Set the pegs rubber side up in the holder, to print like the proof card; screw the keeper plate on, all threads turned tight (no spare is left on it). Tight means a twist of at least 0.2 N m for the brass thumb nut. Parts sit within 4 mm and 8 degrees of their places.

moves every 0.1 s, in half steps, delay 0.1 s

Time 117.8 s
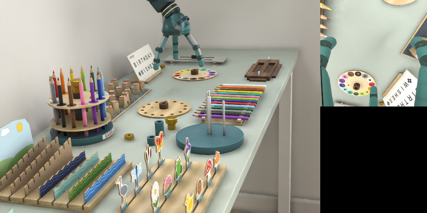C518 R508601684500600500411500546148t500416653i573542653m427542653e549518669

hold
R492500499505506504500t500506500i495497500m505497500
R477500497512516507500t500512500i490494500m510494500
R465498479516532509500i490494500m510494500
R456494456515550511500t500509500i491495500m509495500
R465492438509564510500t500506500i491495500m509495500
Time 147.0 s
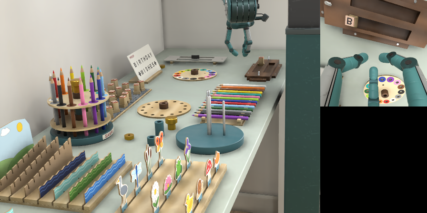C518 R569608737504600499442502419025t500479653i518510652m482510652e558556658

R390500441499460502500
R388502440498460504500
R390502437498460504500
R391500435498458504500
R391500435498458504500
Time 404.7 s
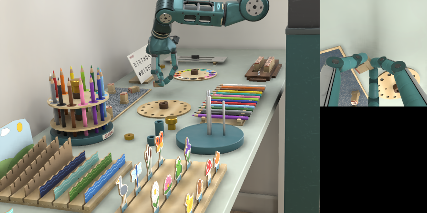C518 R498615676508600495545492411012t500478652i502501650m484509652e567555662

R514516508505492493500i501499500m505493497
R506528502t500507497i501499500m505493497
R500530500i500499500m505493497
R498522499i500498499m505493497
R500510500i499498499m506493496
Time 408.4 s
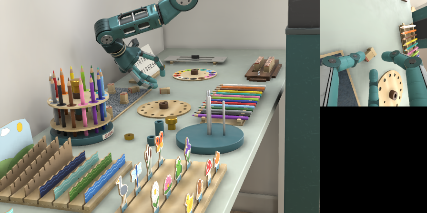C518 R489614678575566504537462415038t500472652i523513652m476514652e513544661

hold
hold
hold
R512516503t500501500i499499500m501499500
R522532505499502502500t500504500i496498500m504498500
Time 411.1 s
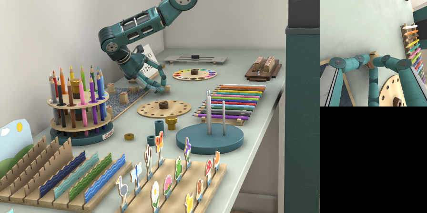C518 R494620678576565503536462415012t500482652i507504648m486508650e515544662

R500498500
hold
hold
R500492500
R500484500
R500480500
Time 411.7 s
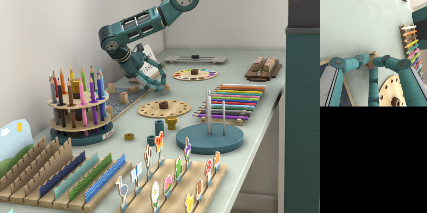C518 R494618678576565503536462415011t500482652i506504647m486508651e516545662

R501480498
R501484498502504510500
R502490496505506524500
R505492493508510538500
R506492490512514550500
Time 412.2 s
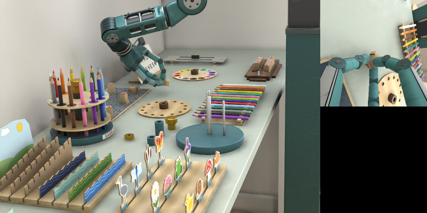C518 R494614678571570503537466414011t500482652i506504647m486508651e523549662

R510492487514518560500
R510494487515520567500
R508496486515520569500
R508496486515520569500
R508498486515520569500
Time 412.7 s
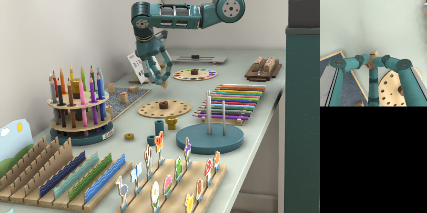C518 R494613675525597506533497406011t500482652i506504647m486508651e552556661

R508500486515518569500
R508502486514518566500
R505504487513516562500
R503506488511514552500
R501508492508512542500
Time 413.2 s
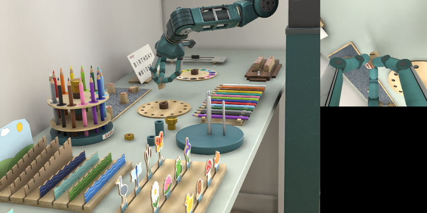C518 R495613672468593520511524404011t500482652i506504647m486508651e575554669

R500508494505510530500
R502508496502508520500t500507496m508496497
R502518496
R503528499
R500522500500500500500
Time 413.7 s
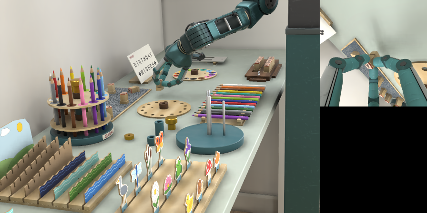C518 R495615670448581527497530405011t500482651i506504647m485508651e575553675

hold
hold
hold
R500502500
R500508500499500502500
R498510499
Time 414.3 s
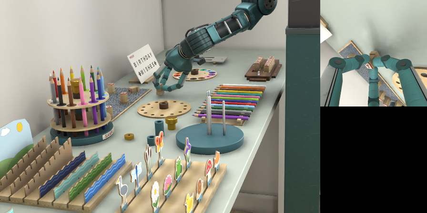C518 R495618670448581527497530405011t500483651i506504647m485509651e575553674

R500510500
R500506500
hold
R500502500t500506498m509496496
hold
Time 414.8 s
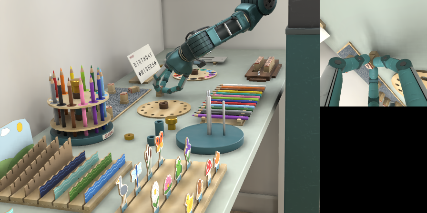C518 R495620670447580527496530405011t500483651i506504647m485509651e574553674

Rm509496496
Rt500503499m505498498
Rt500500499m500500501
Rt500499500i501501500m499501500
Rt500499500i502501500m498501500
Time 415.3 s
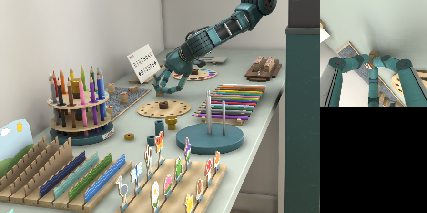C518 R495620670447580527496530405013t500482651i506504647m484509652e574554674

Rt500498500i503502500m498501499
Rt500497500m498501500
Rt500493500i511506503m494503500
Rt500494501i512507504
Ri512507504m495503501
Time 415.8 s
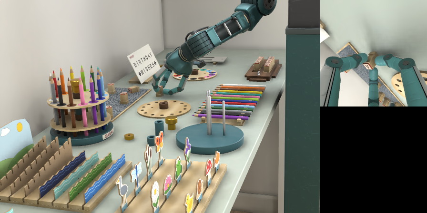C518 R495620670447581527497530405024t500476651i513507649m480511652e574554674

Rt500498501
Ri504503502
hold
Ri502501501
hold
Ri503502501
R503492497
R511478494
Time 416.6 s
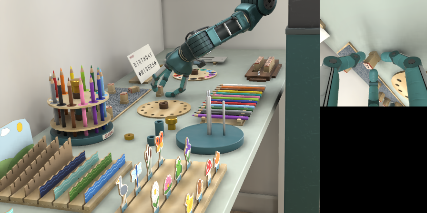C518 R495620670447581527497530405036t500473652i522513652m477513652e574554674

R516460492
R519442491i500500499
R515440491
R508454497
R503472499
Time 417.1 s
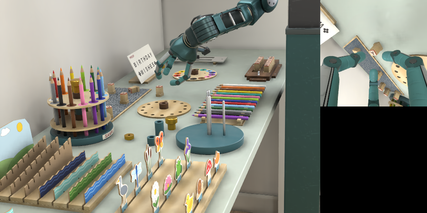C518 R499608668447581527497529404038t500473652i524514652m477513652e576552679

R500488500
hold
hold
R492502503495500487500t500504500i497498501m504498500
R484506506486500472500
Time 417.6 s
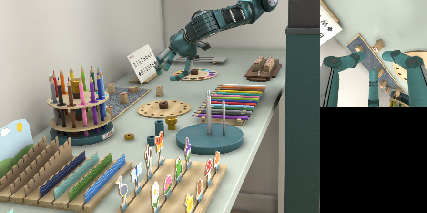C518 R499606668448581527497529404038t500473652i524514652m477513652e577552679

R474514511477502456500t500504500i496498500
R467520512471502445500t500502499i497498499m503498499
R466522514472502447500t500506498i493496497m507496497
R473522513477500456500t500501500i499499500m501500500
R483520510483500467500t500499501m499501501
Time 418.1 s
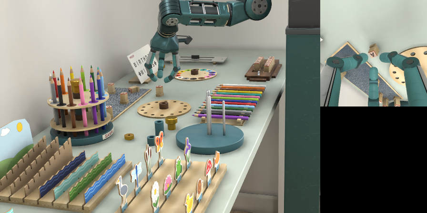C518 R493611671486599507503508400023t500480651i518510651m483510651e568555665

R489514506490500478500
R497508503496500490500
hold
hold
hold
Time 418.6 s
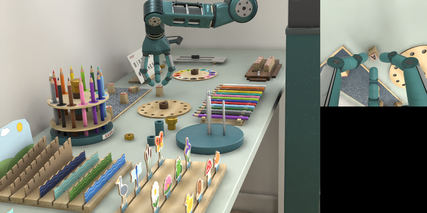C518 R491613671499600500504500400027t500478653i519511652m481511653e558556662

R504512502501502498500
R506522502501504498500
R506522502
R502516501
R500510500
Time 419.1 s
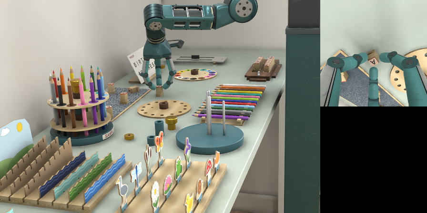C518 R492617672500600501502501400028t500478653i519511652m481511653e558556662

hold
hold
hold
Rt500505500i496498500m505497500
hold
Rt500505500i496498500
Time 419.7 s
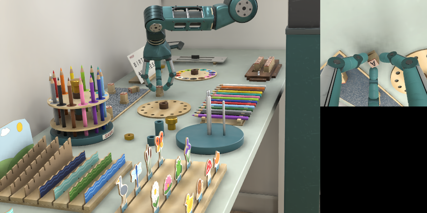C518 R492618672500600501502501400024t500480653i518510652m483510653e558556662

Rt500501500i496498500m501500500
Ri496498500
Rt500500499i496498500
Rt500502499i499500500m502499499
Rt500505498i496498498m507496497
